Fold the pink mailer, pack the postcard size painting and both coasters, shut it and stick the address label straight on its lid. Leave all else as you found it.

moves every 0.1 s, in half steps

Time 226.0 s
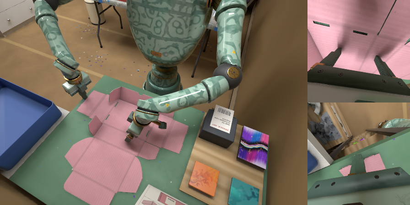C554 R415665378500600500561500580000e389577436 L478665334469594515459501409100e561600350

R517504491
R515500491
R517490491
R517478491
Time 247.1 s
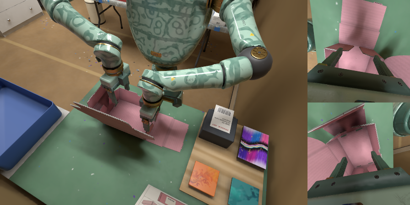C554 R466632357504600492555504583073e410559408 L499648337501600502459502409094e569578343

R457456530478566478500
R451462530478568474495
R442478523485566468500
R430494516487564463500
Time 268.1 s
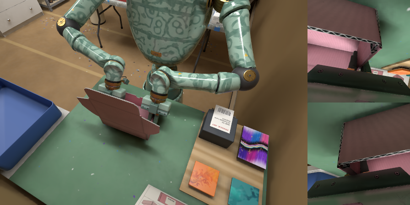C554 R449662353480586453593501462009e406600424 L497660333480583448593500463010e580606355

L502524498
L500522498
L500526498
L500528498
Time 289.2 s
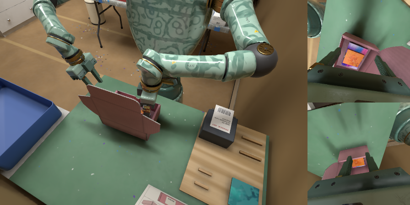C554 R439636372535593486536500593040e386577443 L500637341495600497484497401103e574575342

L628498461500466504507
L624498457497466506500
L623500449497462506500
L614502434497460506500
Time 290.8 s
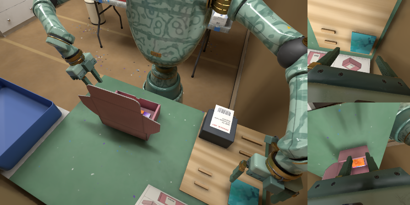C554 R439636372535593486536500593040e386577443 L576642271489597478589500455110e603577351

L503500488
hold
hold
hold
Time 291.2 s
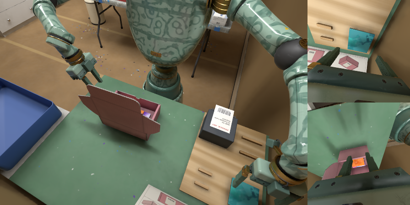C554 R439636372535593486536500593040e386577443 L576642269489597477591500458110e602577351

hold
hold
L500524500
L500552502
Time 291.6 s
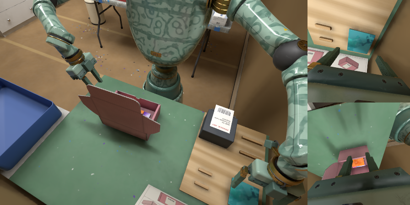C554 R439636372535593486536500593040e386577443 L576646269489597477590500457110e601578350

L500568502
L498570502
L500558502
L500540502
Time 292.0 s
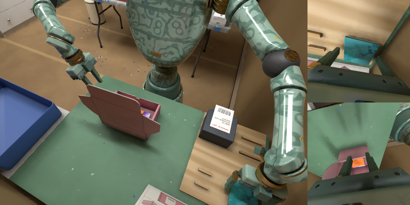C554 R439636372535593486536500593040e386577443 L576659269489597477590500457110e597585350

L500518500
L500504500
hold
L500498502500500500475
hold
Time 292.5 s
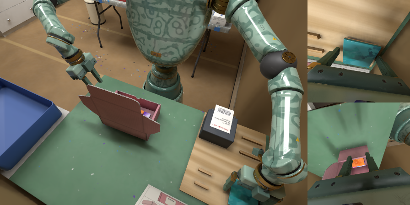C554 R439636372535593486536500593040e386577443 L576661269489597477590500457098e595586350

hold
hold
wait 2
L502462500e518474500
L502422500
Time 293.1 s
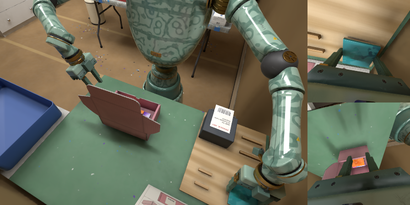C554 R439636372535593486536500593040e386577443 L576658269489597477590500457090e597584350

L497392506500502500500
L488384517500506500500
L469414549502520496500
L446454581503536492500
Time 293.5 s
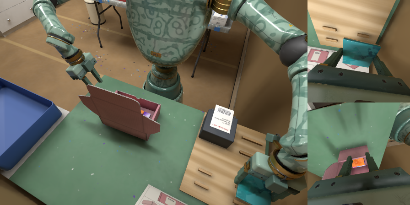C554 R439636372535593486536500593040e386577443 L573637274489597478588499452090e606574353

L430482602503546492500
L426494612505550492500
L423500614507552491500e517490512
L423502614505552490500
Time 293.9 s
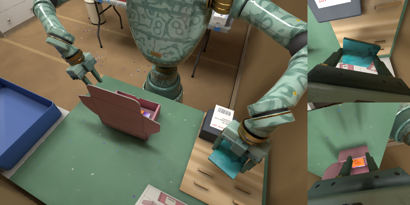C554 R439636372535593486536500593040e386577443 L557635296489598484565495424090e614572357

L423500614505550492500
L423502616505550492500
L418502609505550492500
L410502602505550494500
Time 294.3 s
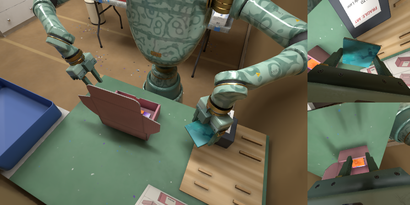C554 R439636372535593486536500593040e386577443 L541636320490599490533494406090e611573356

L397504591504548498500
L389504576506544503500
L380506561505540507500
L375506551505536509500
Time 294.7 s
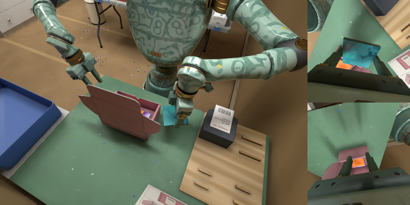C554 R439636372535593486536500593040e386577443 L517637336487599497500497400090e596576348

L373506545505534511500
L374506543505534512500
L374506543503532512500
L378506539503530512500
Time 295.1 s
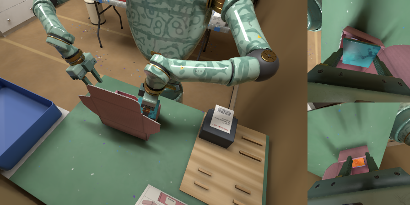C554 R439636372535593486536500593040e386577443 L490639345480598505475500403090e573582344

L405520528503524510500
L442532515501516508500
L473524506
hold
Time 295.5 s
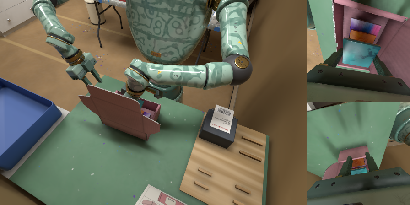C554 R439636372535593486536500593040e386577443 L475644349476597509463500407090e561587345

hold
hold
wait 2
L502498498
hold
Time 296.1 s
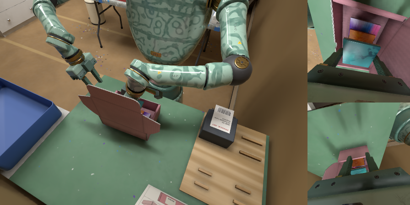C554 R439636372535593486536500593040e386577443 L475644349476597509463500407090e561587345

hold
hold
L498536498
L499570494
L498568496
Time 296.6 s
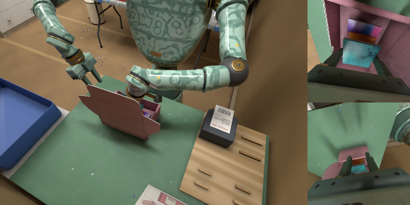C554 R439636372535593486536500593040e386577443 L475651348476597509463500407090e560591347

L498550498500500500510
L500526500500500500507
hold
hold
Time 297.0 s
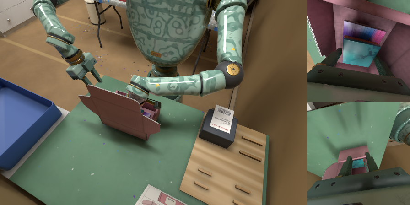C554 R439636372535593486536500593040e386577443 L475658348476597510463500407097e560595348

hold
hold
L502456502
L502416504
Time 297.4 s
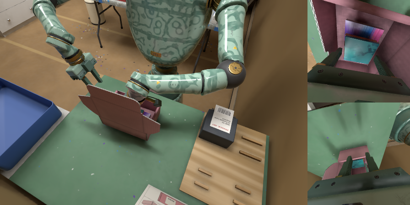C554 R439636372535593486536500593040e386577443 L475652348476597509463500407097e560593347

L502404504e504440478
L501412506
L502444504
hold
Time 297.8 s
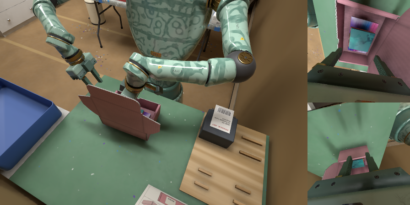C554 R439636372535593486536500593040e386577443 L475638349476597509463500407097e561583344

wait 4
L500498502
hold
hold
hold
R502496502 L500496500
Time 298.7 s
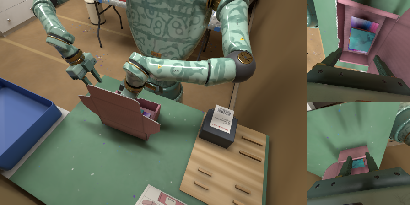C554 R439636372535593486536500593040e386577443 L475638349476597510463500407097e561583344

R502484502e504492502 L500484500e500484504
R500468500e508480505 L500468502e499466506
R500454502e508470505 L502454502e501454508
R502446502e507466507 L502446502e501450508
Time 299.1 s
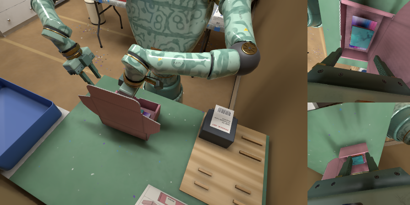C554 R439628372535593486536500593040e387573444 L475630349476597510463500407097e561576345

R502448500e508464505 L500448500e501450508
R500458500e508464505 L500456502e499456508
R500462502e508466505 L502462502e501462508
R500458500e506466505 L500460500e501460508
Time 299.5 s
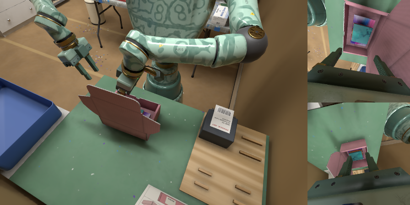C554 R439618372535593486536500593040e388565445 L475620349476597510463500407097e561566347

R500460500e506466503 L500460500e499460508
R500462500e506468503 L500462502e499462508
R502464502e506470503 L500464500e499464508
R502464502e506470503 L500464500e499464508
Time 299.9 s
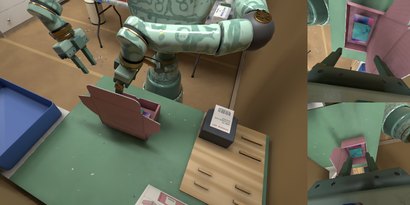C554 R439610372535593486536500593040e389558445 L475612349476597510463500407097e561558348

R500472500e508472503 L502470502e499468508
R500482500e508482503 L502482500e499478508
hold
hold
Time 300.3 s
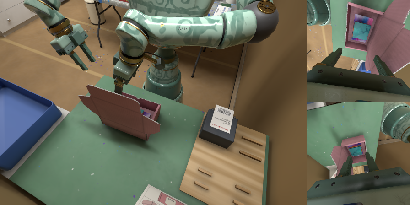C554 R439607372535593486536500593040e391554446 L475609349476597510463500407097e561553350

hold
hold
hold
R495498484 L516470501502502504482
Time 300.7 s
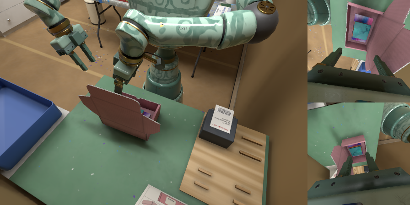C554 R439607372535593486536500593040e391555446 L476609349476597510463500407097e561553350

R488498461 L530442501503502508460
R481498440 L537422493503500510464
R476500430500502502500 L532418481503500510482
R473504425 L501440450503500506500
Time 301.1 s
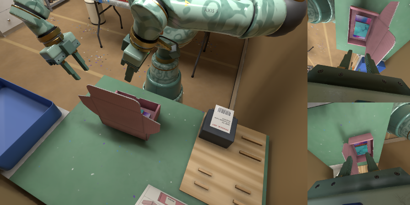C554 R435607358535593487537500593040e395555437 L482593345469594512463499407040e570547348

R470510427 L469468419
R473512441 L457486418502500500500
R482510460 L464494434
R492502481 L481496464
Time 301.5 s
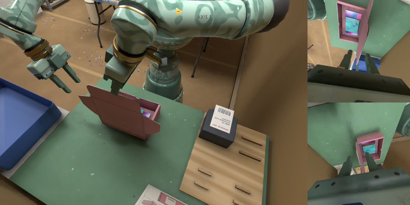C554 R430610347535593487537499593040e403555427 L474590330468594514463501407040e560545348

R498498496
hold
hold
L498500500
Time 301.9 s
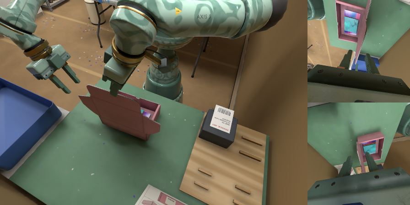C554 R430609347535593486537500593040e403555426 L474590329468594513463500407040e559544348

hold
hold
hold
hold
R505526494502500498500 L500524498502500500500
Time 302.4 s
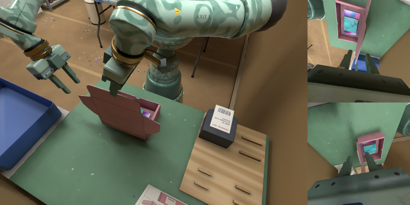C554 R430610347535593486537500593040e403555427 L474590329468594513463500407040e559544348

R509554489504498498500 L500548496504500498500
R515564489 L502558496
R517554491500500500460 L502548498500500500460
R512532497 L502528502
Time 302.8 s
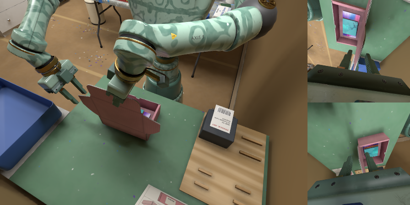C554 R433622344536593488537498593022e409561423 L474602328469594515463502407025e558550349

hold
R500498502
L500498502
R500500500 L502500504492500503500
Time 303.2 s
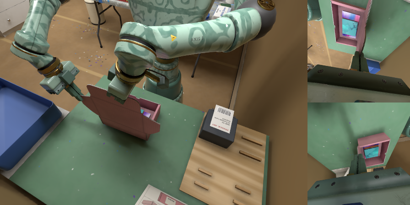C554 R434623344536593488537498593002e409562423 L474602328468594513463501407002e558551350

R500504500 L503502508481500508500
L507506513467500513500
L507508515454500518500
R500504502 L509512517446500521500
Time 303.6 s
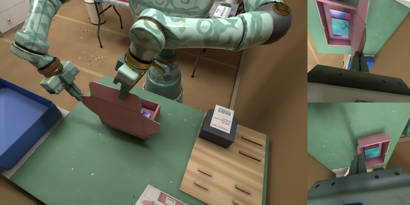C554 R434623344535593487537499593002e410562423 L475603331458590486465470411002e568554349

L509514517442500521500
L509518515442500523500
L507520513442500523500
L507520511442500521500
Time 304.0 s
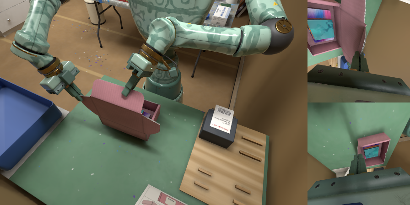C554 R434623344535593487537499593002e409562423 L477605335443565451474429435002e579564353

L507522509442498521500
L505524507442498521500
L505524507446498519518
L505528507467498511500
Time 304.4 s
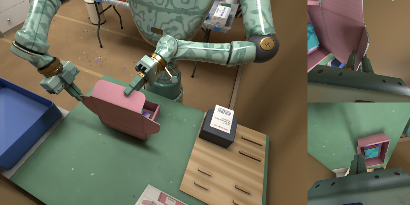C554 R433623344535593487537499593002e409562423 L478609338434530431488405470021e584580363

L505536509490498503521e499520514
L505544507
L504546504
L502544500
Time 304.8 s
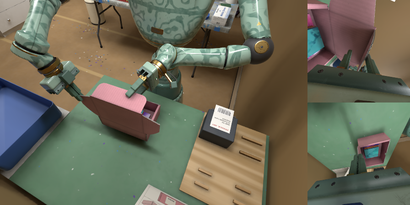C554 R433623344535593487537499593002e409562423 L478617340434528430489405472041e584584366

L498538496
L497532490
L495530486
L495528484
